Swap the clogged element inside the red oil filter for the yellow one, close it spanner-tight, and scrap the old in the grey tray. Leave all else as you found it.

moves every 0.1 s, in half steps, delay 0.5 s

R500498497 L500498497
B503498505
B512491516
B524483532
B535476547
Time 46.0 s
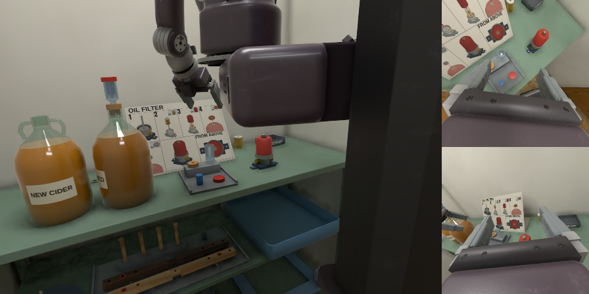C516 R567503465427507568568512572094e607434403 L486520444527573563592501460094e484414386

B543470558
B549467565
B550466567
B548468565
B543471558
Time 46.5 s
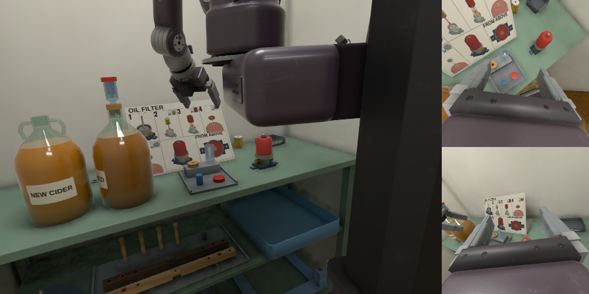C516 R561502474421507561562512578094e607434416 L482520446522572565595501468094e486414389

B535476547
B525483534
B512491517
hold
hold
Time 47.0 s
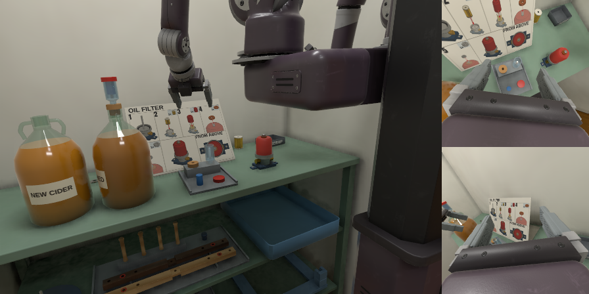C516 R544503501409507541542513590094e601434453 L474521455506573568600501491094e490414399

hold
hold
hold
hold
hold
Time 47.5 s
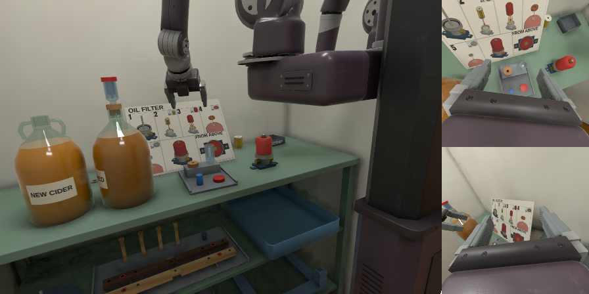C516 R538502506407507535536512593094e598434462 L471520455502573569600501497094e491414401

hold
hold
hold
R511512512498502494500 L511502504498516515460
R522524526495506488500 L519504507495532531460
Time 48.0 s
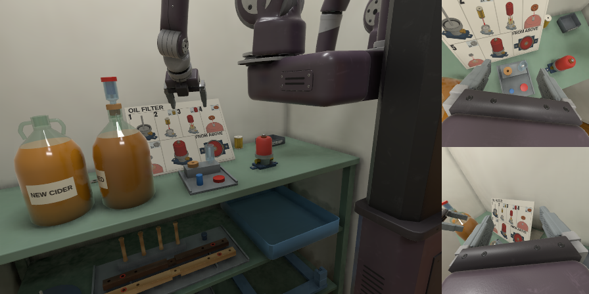C516 R538503507407507535536513592094e598434463 L471521456502573568600500497094e490414402

R534538539491512484500 L529506509493546541460
R543548550489516478500 L535508509491556548462
R550556557488518474500 L538510510491564553500
R551560562489518472500 L539510511489570555500
R551560562489520472500 L539510514489574555500e528502510
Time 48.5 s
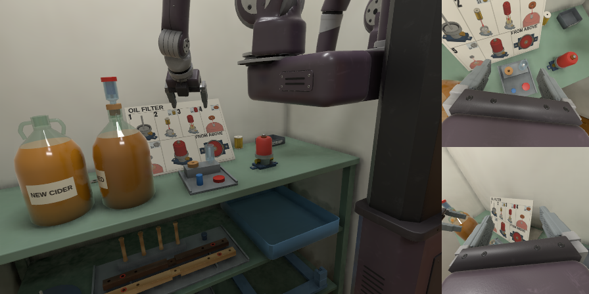C516 R540505509408512537538513592094e599435464 L473521457501574567598511486064e493414402

R554560562489522472500 L539510511491574553500e520498517
R554560562490524474500 L539512511489576552500
R554558562493526474500 L539512511490576549500e522502516
R553554557495524476500 L540510513488578547500
R548548551494522478500 L540510513490580546500
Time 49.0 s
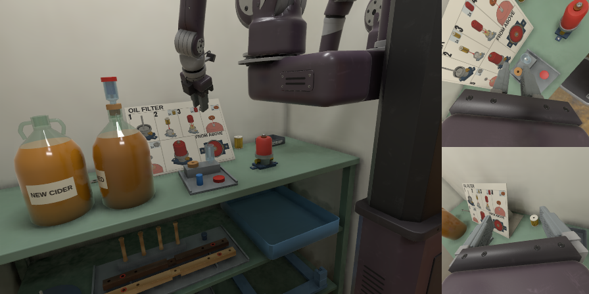C516 R551519522417532546552512585094e602437468 L481524460501580560565545439026e500415403

R537536539495518483500 L539510511490580543500
R525524526499514487500 L539510511489580542500
R512510511501508492500 L537510512490582540500
R504502502 L539512511489582539500
L539512511489584536500
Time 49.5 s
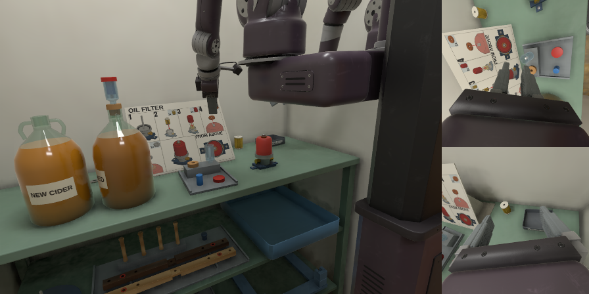C516 R565534539437552558570505572094e604442473 L492527464501586550486550415026e507416406

L539510511491584535500
L537510512489584533500
L539508514489586530500
L539510514490586528500
L537510512490586528500
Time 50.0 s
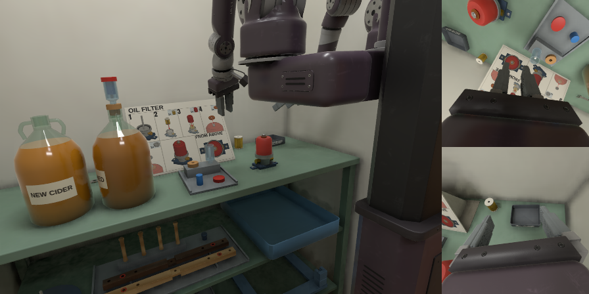C516 R569539544446558562576500566094e604445475 L503531468501592539412519457026e513418413

L539510511488588526500
L539508511489586523500
L532508512492574518500
L527504513493562514500
L526502512494558511500
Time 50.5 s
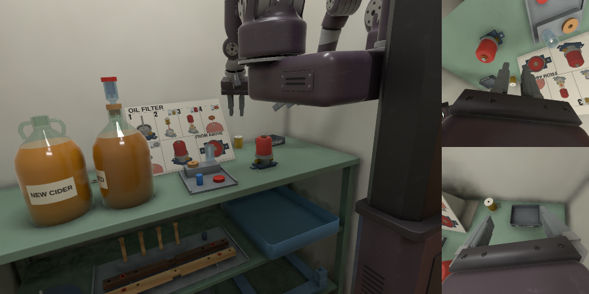C516 R569539544447558562576500565094e604445475 L513534472501596529406491534026e517416426

L530504511492568512500
L535506512492580515500
L537508515492588515500
L539510514489590512500
L537508512489590509500
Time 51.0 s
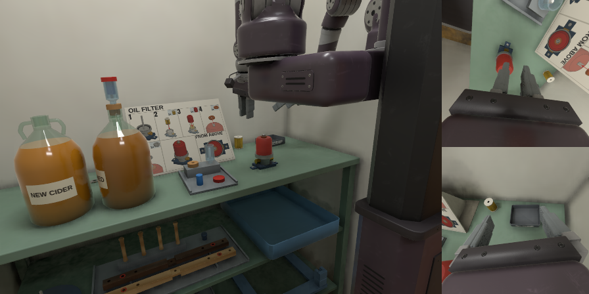C516 R569539544447558562576500565094e604445475 L522537475501598519451484585026e522415439

L537508512488590508500
L535508512490584506500
L532508509491574502500
L527506506493562501500
L520504504494550500500
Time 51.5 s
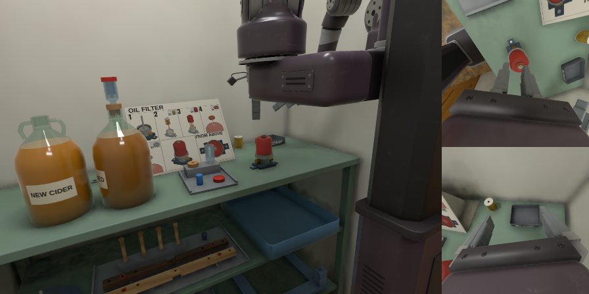C516 R569539544447558562576500566094e604445475 L531539478500600510520490597026e528419442

L513502502497532500500
hold
hold
hold
hold
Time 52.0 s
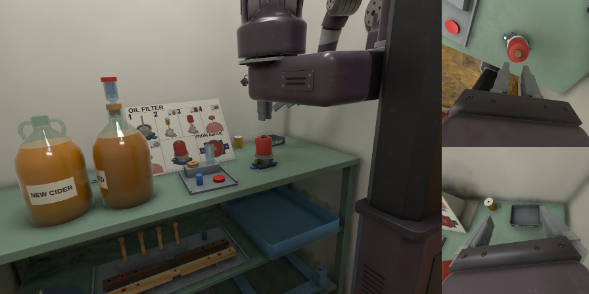C516 R569539544446558562576500566094e604445475 L540542481500600500580500560026e535425445

hold
R499496496 L497498497
L496496495
hold
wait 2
L498516501500506500497
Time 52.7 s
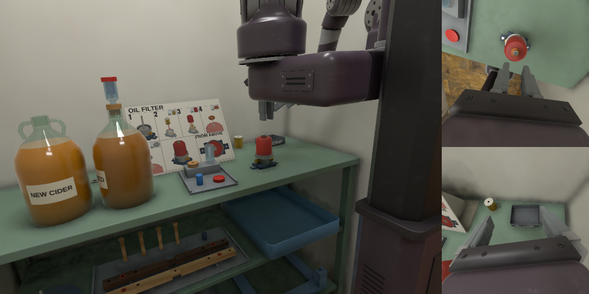C516 R569539544446558562576500566094e604445475 L540542482500600500583500555026e535425445

L494534505500514500500
L491548508502520499500
L489554509502520499500
L492548507500514500500
L497536503500508500500
R499496496 L500526500503504500500
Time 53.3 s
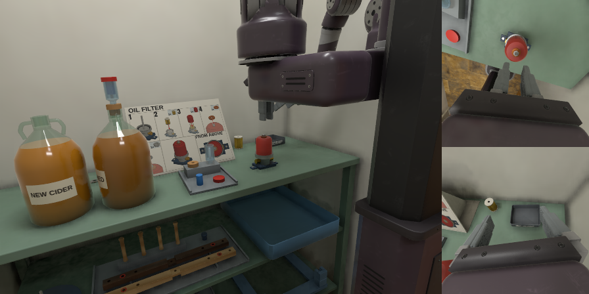C516 R569539544446557562576500566094e604445475 L540543482500600500584500554023e535426446

L500522497
L499512496
hold
hold
L499498498500500500486
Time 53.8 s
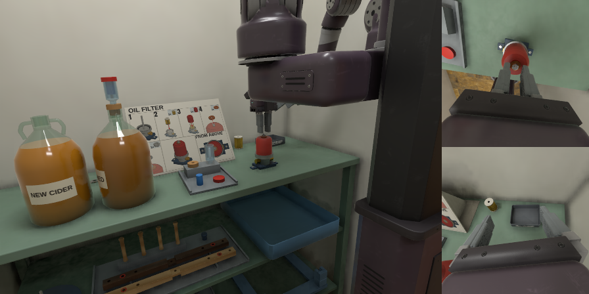C516 R569539544446558562576500566094e604445475 L538556484500600499591500541023e534438452

hold
hold
hold
hold
L500498497500500500497
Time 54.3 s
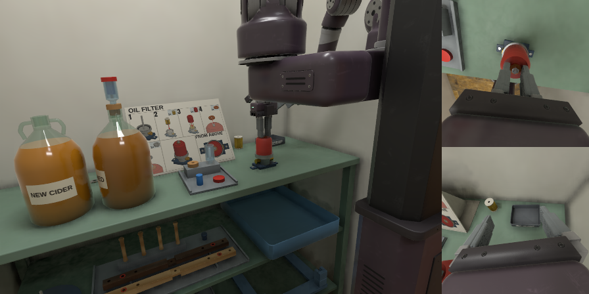C516 R569539544446558562576500566094e603445475 L538559484500600500591500541023e534439452

L500498497500500500505
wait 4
L500498497502452499500
L500498497502402499500
L500498497500382500500
L500498497500382500500
L500498497500380500500
L500498497500380500500
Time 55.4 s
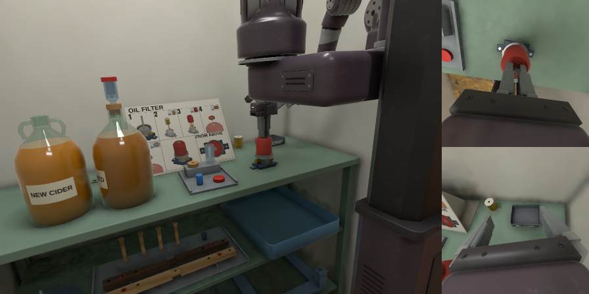C516 R569539544446558562576500566094e603445475 L538559484500600500591500541012e534439452

L500498497500382500500
L499498496500380500500
L499498496500380500500
L499498496499382498500
L499498496500382497500
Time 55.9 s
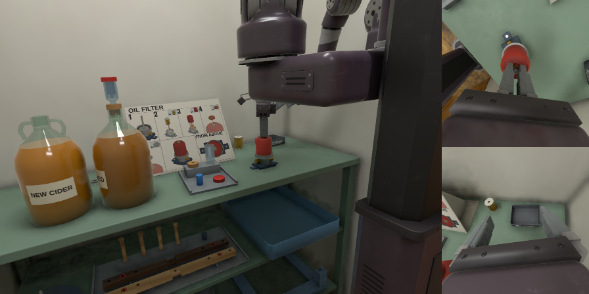C516 R569539544446558562576500566094e603445475 L538559484500600500514500599012e534439452

L499498496500380500500
L500498494500380500500
L500498494500382500500
L500498494500380500500
L500498494500380500500
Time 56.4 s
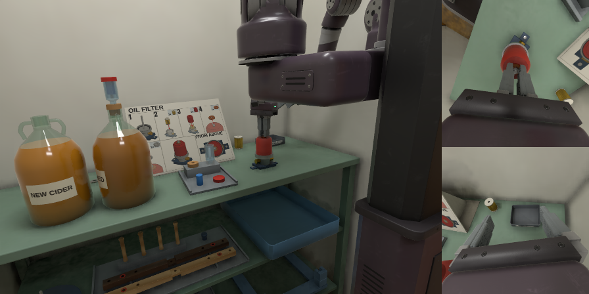C516 R569539544446558562576500566094e603445475 L538559485500600500412500548012e534439452

L502498496500382500500
L502498496499382498500
L502498496502380499500
L502498496502380499500
R500498497 L502498496500382500500
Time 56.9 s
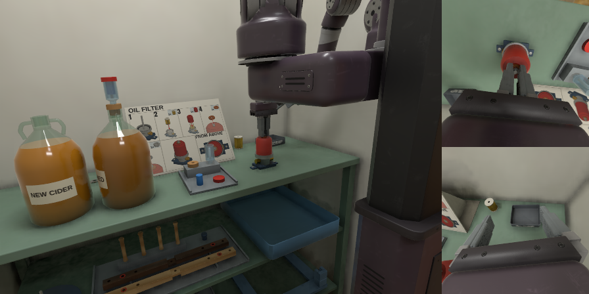C516 R569539544446558562575500566094e603445475 L538558485499600500418500443012e534439452

L502498496500380500500
L502498496500380500500
L503498497502388499510
L503498497502428499508
L500498497500478500500
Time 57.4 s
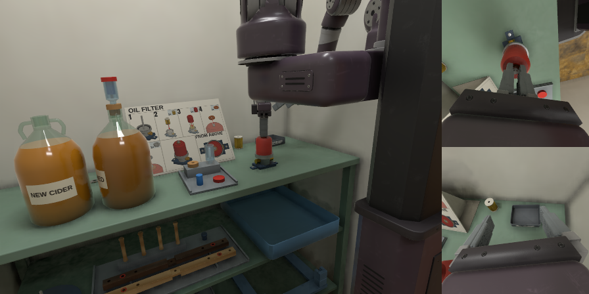C516 R569539544446558562576500566094e603445475 L538558484500600500513500401012e534439452

L499498498500542500500
L497500500500594500500
L499498498500618500500
L500498497500622500500
L500498497500622500500
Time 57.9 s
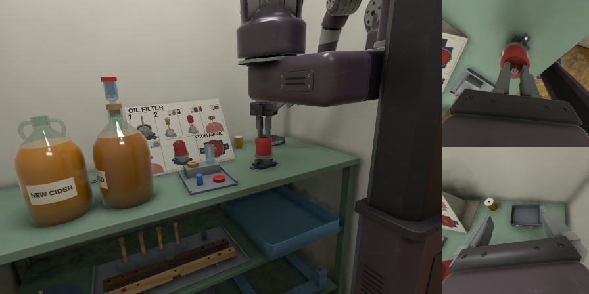C516 R569539544446557562576500566094e604445475 L538558484500600500584500446020e534439452

L499498498499622498500
L499498498499622498500
L497498497500620500500
L499498496502620499500
L500498497500622500500
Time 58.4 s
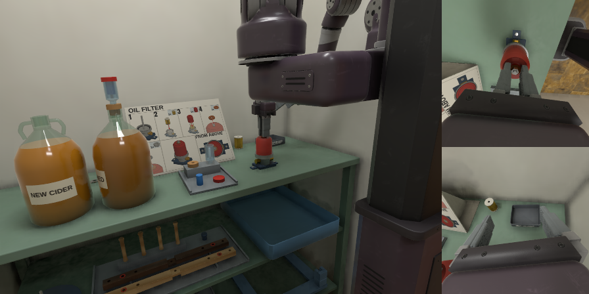C516 R569539544446558562575500566094e603445475 L538558484499600500511500401020e535440452

L500498497500622500500
L499498498500622500500
L499498498500622500500
L499500498500622500500
L500500497500620500500
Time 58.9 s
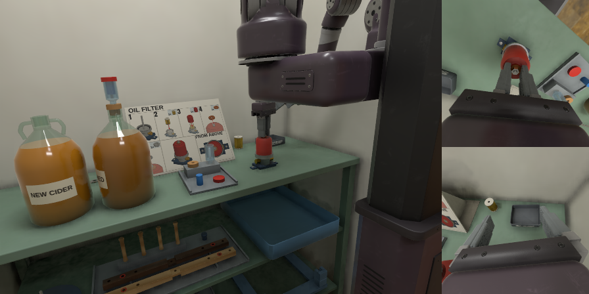C516 R569539544446558562575500566094e603445475 L538558484500600500415500447020e534439451

L499498496500620500500
L499498496500622500500
L499498498500622500500
L499498498500622500500
L500498497500622500500
